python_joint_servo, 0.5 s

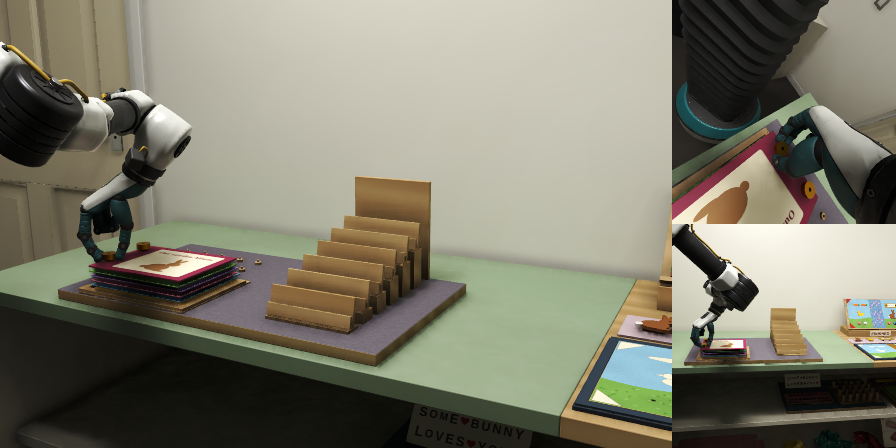R joints -7 48 101 84 -90 -90, 293 -358 79, 0 0 -100, -15 99 0, 20, tips 15 29 125, 23 63 126, 6 65 125, -10 41 66, -21 39 60. Torso joints 432. Base. Camera -793 -989 400, 95 21 -23, 21 -98 -1
arm.servo_j([-0.122, 0.838, 1.765, 1.471, -1.579, -1.576])
arm.gripper.move(0.020)
arm.move_thumb(0.015, 0.029, 0.125)
arm.move_index(0.023, 0.063, 0.126)
arm.move_middle(0.006, 0.065, 0.125)
arm.move_ring(-0.010, 0.041, 0.066)
arm.move_little(-0.021, 0.039, 0.060)
torso.move(0.432)
base.move(0.000, 0.000, 0.000)

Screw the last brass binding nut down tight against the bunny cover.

arm.servo_j([-0.313, 0.994, 1.861, 1.557, -1.172, -1.278])
arm.gripper.move(0.002)
arm.move_thumb(0.016, 0.040, 0.122)
arm.move_index(0.023, 0.057, 0.124)
arm.move_middle(0.006, 0.060, 0.123)
arm.move_ring(-0.010, 0.041, 0.061)
arm.move_little(-0.020, 0.039, 0.056)
